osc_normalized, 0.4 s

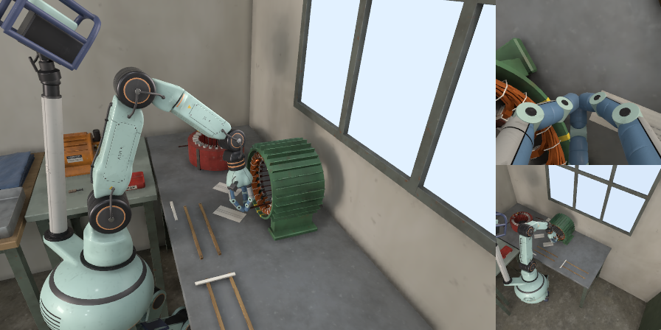R 324 -248 78, -4 -28 -96, 4 96 -28, 0, tips 0 -7 147, 6 4 147, -7 4 147. Base. Camera -467 -828 810, 70 51 -50, 60 -80 2

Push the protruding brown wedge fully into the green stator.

[0.156, -0.092, 0.013, -0.077, -0.121, 0.044, 1.00, 0.000, 0.000, 0.000, 0.002, -0.002, 0.004, 0.003, -0.002, 0.004, 0.000, 0.000, 0.000]
